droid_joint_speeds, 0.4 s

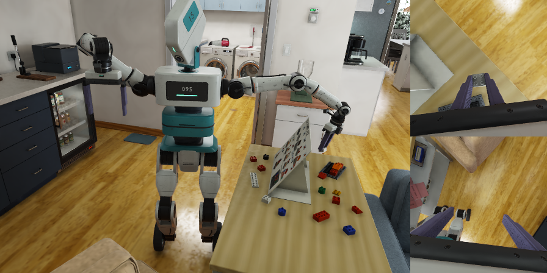R joints -21 135 40 97 -48 94 -147, 407 -303 394, 0 0 -100, 0 -100 0, 128. L joints 4 102 -95 43 -8 70 -47, -2 769 70, -15 -18 -97, -65 76 -4, 31. Torso joints 348. Base. Camera 1542 114 812, -91 -1 -41, -3 100 3

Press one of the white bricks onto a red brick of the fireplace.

[0.00, 0.00, 0.00, 0.00, 0.00, 0.00, 0.00, 0.00, -0.09, 0.09, 0.44, 0.17, -0.54, -0.24, -0.30, 1.00, 0.000, 0.000, 0.000, 0.000]
